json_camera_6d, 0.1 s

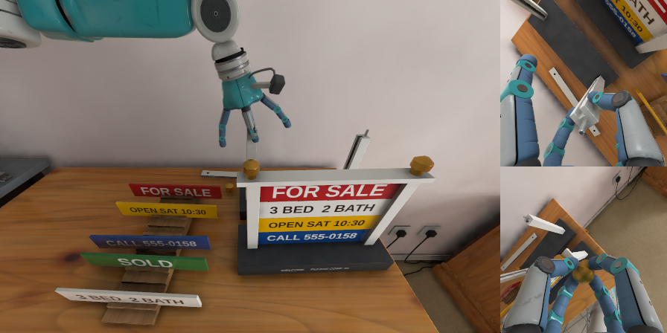R 325 -33 199, 9 44 89, -1 90 -44, 21, tips 0 -17 122, 17 0 123, 0 18 123, -17 0 123. L 9 -74 405, 28 73 62, 8 62 -78, 17, tips 0 16 123, 76 0 122, 0 -15 122, -75 0 122. Base. Head 26 37. Camera 429, 0 -80 -60
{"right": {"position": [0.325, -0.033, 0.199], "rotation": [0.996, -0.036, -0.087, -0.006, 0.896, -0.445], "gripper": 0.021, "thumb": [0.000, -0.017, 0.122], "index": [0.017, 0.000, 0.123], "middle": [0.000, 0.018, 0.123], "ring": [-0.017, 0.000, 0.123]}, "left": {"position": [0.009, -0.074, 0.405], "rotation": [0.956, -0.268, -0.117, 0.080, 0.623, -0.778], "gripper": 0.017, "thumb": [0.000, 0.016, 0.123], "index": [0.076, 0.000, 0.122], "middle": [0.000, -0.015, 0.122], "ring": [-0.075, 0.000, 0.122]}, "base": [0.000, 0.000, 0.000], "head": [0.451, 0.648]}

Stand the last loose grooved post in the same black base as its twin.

{"right": {"position": [0.325, -0.034, 0.199], "rotation": [0.996, -0.037, -0.087, -0.006, 0.896, -0.445], "gripper": 0.006, "thumb": [0.000, -0.007, 0.117], "index": [0.002, -0.002, 0.115], "middle": [-0.001, 0.001, 0.114], "ring": [-0.002, -0.002, 0.116]}, "left": {"position": [0.007, -0.067, 0.410], "rotation": [0.958, -0.265, -0.109, 0.082, 0.620, -0.780], "gripper": 0.002, "thumb": [0.000, 0.005, 0.118], "index": [0.076, 0.000, 0.121], "middle": [0.000, 0.001, 0.115], "ring": [-0.075, 0.000, 0.122]}, "base": [0.000, 0.000, 0.000], "head": [0.450, 0.648]}
